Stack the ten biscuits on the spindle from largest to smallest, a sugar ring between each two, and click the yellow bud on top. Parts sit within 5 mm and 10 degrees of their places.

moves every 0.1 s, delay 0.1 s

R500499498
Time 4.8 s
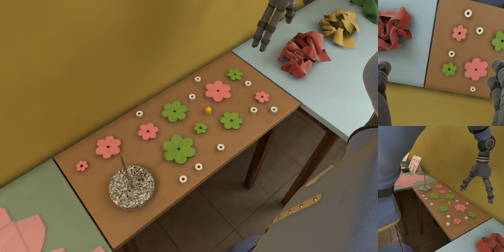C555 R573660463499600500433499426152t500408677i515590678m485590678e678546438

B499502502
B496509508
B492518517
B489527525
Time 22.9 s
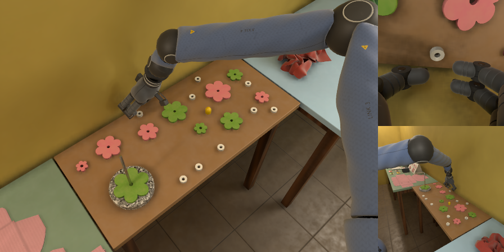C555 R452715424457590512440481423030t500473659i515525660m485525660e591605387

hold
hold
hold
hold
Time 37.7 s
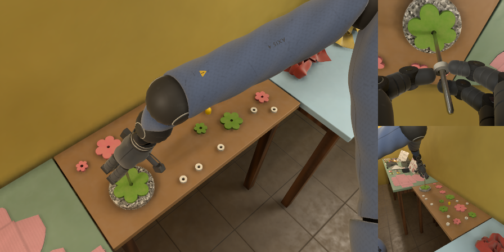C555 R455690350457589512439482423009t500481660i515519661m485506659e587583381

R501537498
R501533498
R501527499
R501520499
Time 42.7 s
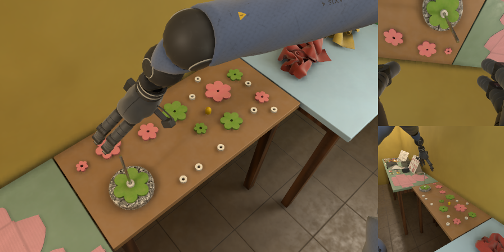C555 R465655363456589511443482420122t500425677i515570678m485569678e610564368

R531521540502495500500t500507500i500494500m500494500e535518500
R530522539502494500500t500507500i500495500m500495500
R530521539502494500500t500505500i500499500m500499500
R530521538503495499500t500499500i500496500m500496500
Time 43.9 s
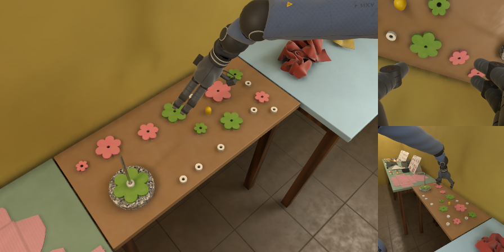C555 R503685416454588506467489406102t500437676i515561678m485561678e638574363

R530521539502495500500
R530521539502494500500
R530522539503494500500
R528522538503495500500
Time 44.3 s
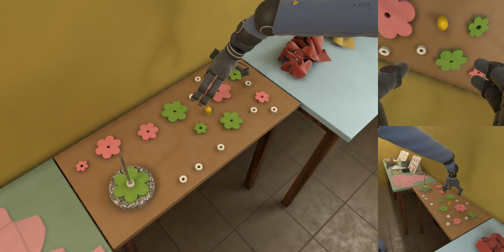C555 R516695433453588504476491403102t500437676i515562678m485562678e639577364

R528522538502496500500
R526526534
R522529528501499500500
R514526517
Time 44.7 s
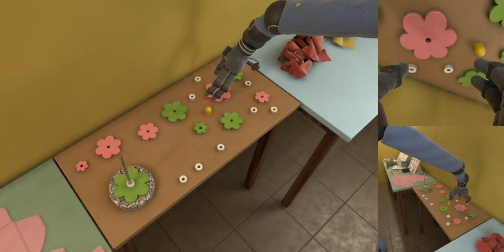C555 R527707448453588502480492402102t500437676i515562678m485562678e636582368

R506519507
R502509501
R501501500501500499500
hold
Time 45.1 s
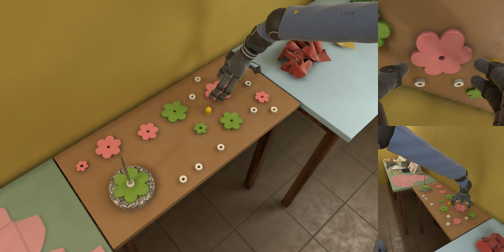C555 R529713451453588503480493402102t500437676i515562678m485562678e635584369

hold
R499504498t500504500i500496500m500495500
R498508497t500512500i500488500m500488500
R499506497i500488500m500488500
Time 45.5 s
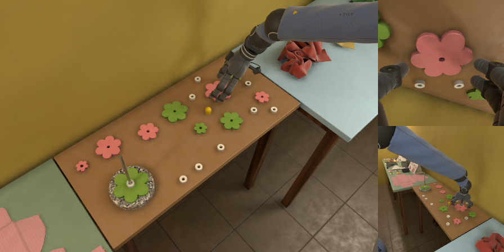C555 R528715450453588503480493402095t500441676i515558678m485558678e635585370

Rt500509500i500488500m500488500
Rt500506500i500488500m500488500
R500500499500499500500t500505500i500488500m500495500
Rt500510500i500501500m500495500
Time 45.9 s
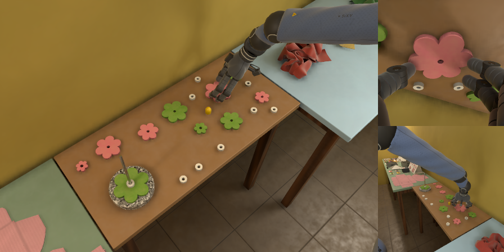C555 R528715450453588503481493402075t500449676i515549678m485544678e634586370

Rt500502500i500499500m500499500
R500499499t500506500i500495500m500496500
Rt500509499i500489499m500493499
Rt500511499i500489499m500492499
R500497498
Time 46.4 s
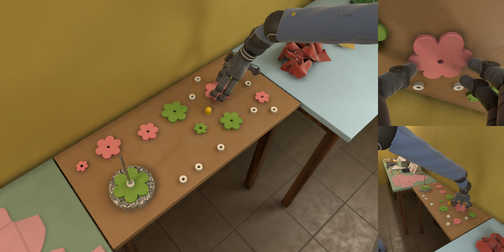C555 R528715450453588502481493402071t500451677i515550678m485539678e634585370

R498489496
R496479493m500499500
R489471483
R482468473500501500500
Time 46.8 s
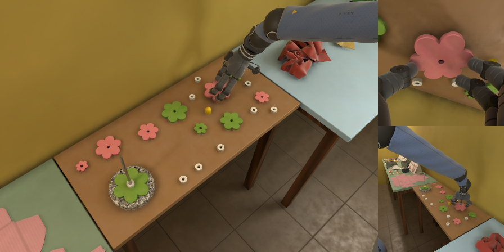C555 R527710448453588503481493402069t500452677i515551678m485535677e636582368

R477470466500502500500
R474474463500503500500
R473476462500503500500
R472476461500503501500
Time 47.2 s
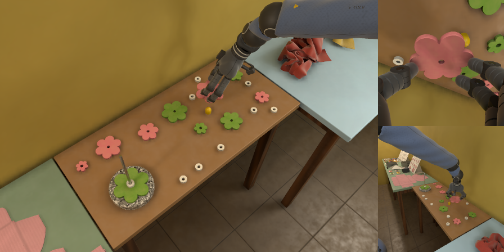C555 R516698434454589505477494403069t500452677i515552678m485535677e638576364

R472476460500504501500
R472475459499504500500
R473476460499503500500
R473476460499503500500
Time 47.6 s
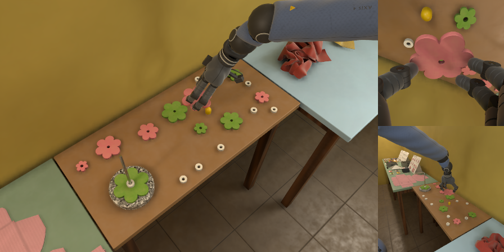C555 R504688417454588508472493404069t500452677i515552678m485535677e638574363

R473476460500503500500
R472476459500503500500
R473476459499503500500
R473476461499504500500
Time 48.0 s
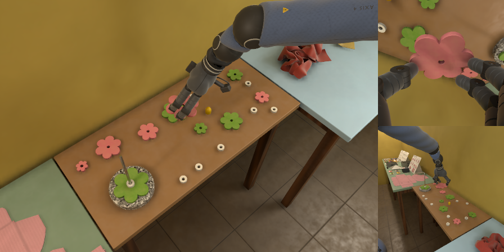C555 R492678400454588510466494406069t500452677i515552678m485535677e634572364

R473477461500504500500
R472477460500503501500
R473477460500503501500
R473476460500503500500
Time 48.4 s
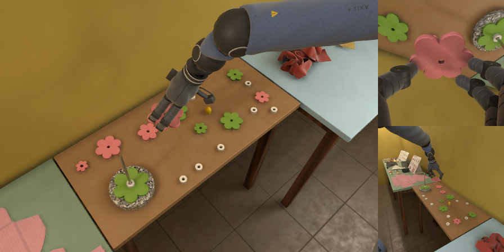C555 R480669383455588513461493408069t500452677i515552678m485535677e625570367

R473477460499503500500
R473479459499504500500
R473481460500503500500e466495507
R475485462500502500500e466494505
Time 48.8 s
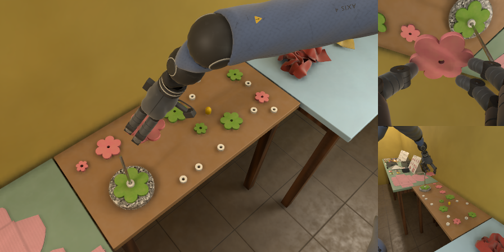C555 R468660366456588516455493411069t500452677i515552678m485535677e610566369

R476491464
R475496463500501501500
R482504472
R492511485
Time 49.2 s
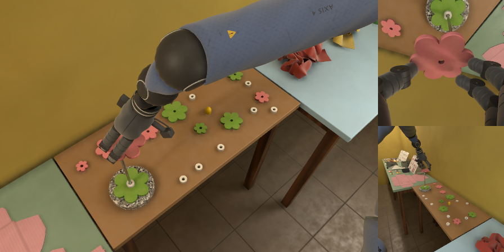C555 R457657351456588517453494412069t500452677i515552678m485535677e595559368

R499510496
hold
hold
hold
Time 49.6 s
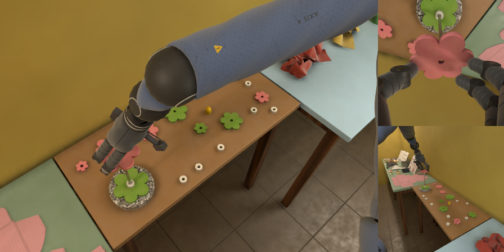C555 R456661349456588517454493412069t500452677i515552678m485535677e594561369

hold
hold
R501502499
R502506498
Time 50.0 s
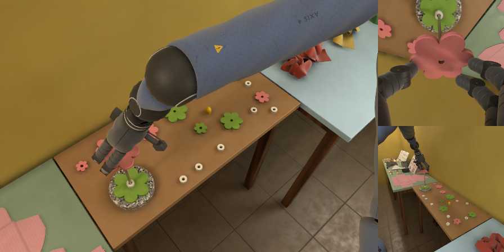C555 R456661349456588516454493412069t500452677i515552678m485535677e593561369

R502507498
R501506499
R501506499
R501506498
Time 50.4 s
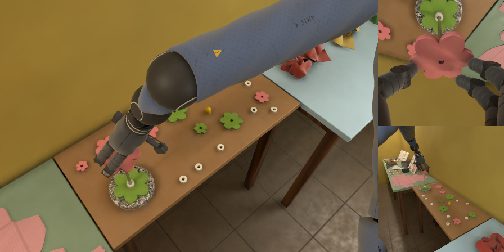C555 R456665349456588517454493412069t500452677i515552678m485535677e593563370

R501508498
R501511499
R501517499
R501524498
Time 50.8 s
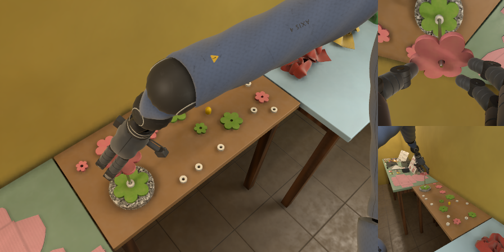C555 R456670349456588517454493412069t500452677i515552678m485535677e591566372

R501531498
R501535499e491521512
R501537499e491522512
R501536499e491524512
